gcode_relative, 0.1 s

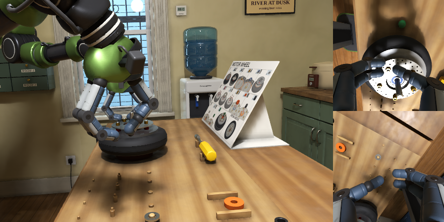R 445 -382 169, 0 0 -100, -85 -52 0, 16, tips 0 -17 130, 12 16 131, -12 16 131. L 420 30 108, 0 0 -100, 100 2 0, 13, tips 0 16 129, 12 -14 130, -12 -15 131. Base. Camera 486 -800 284, 7 98 -18, 100 -8 -4

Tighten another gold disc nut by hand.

T1 G91 G1 X0.0 Y0.0 Z0.0 A0.0 B0.0 C0.0 S16.5
T2 G91 G1 X-0.9 Y0.2 Z-0.1 A0.0 B0.1 C6.1 S13.4
